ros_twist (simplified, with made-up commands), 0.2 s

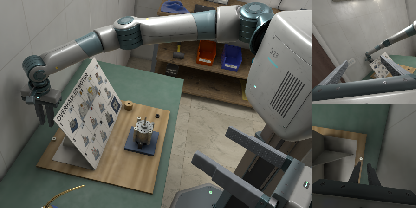R 769 -374 938, 0 0 -100, 86 -52 0, 25. L 460 189 1391, 48 -87 -7, -85 -45 -27, 128. Base. Camera 730 433 1783, -34 -65 -68, -93 35 13

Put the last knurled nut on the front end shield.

right_twist: {linear: {x: -0.010, y: 0.006, z: -0.113}, angular: {x: 0.00, y: 0.00, z: 0.00}}
right_gripper: {position: 0.025}
left_twist: {linear: {x: 0.000, y: 0.000, z: 0.000}, angular: {x: 0.00, y: 0.00, z: 0.00}}
left_gripper: {position: 0.128}
cmd_vel: {linear: {x: 0.000, y: 0.000}, angular: {z: 0.00}}
